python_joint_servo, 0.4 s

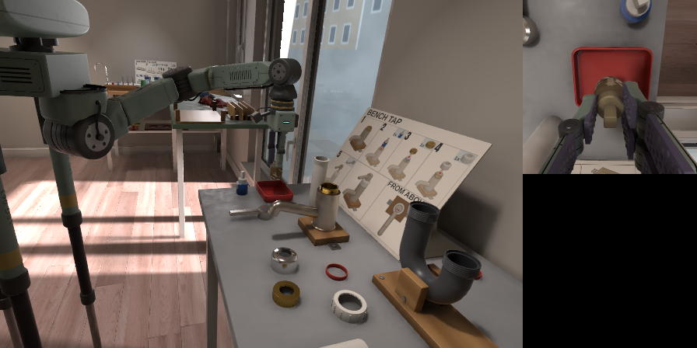R joints -61 104 78 98 74 99 130, 718 82 115, 0 0 -100, -16 99 0, 23. Torso joints 600. Base. Camera 546 -754 402, 14 92 -37, 99 -13 7
arm.servo_j([-1.060, 1.821, 1.367, 1.715, 1.289, 1.726, 2.274])
arm.gripper.move(0.023)
torso.move(0.600)
base.move(0.000, 0.000, 0.000)

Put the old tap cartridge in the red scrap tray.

arm.servo_j([-1.061, 1.817, 1.373, 1.720, 1.295, 1.722, 2.272])
arm.gripper.move(0.000)
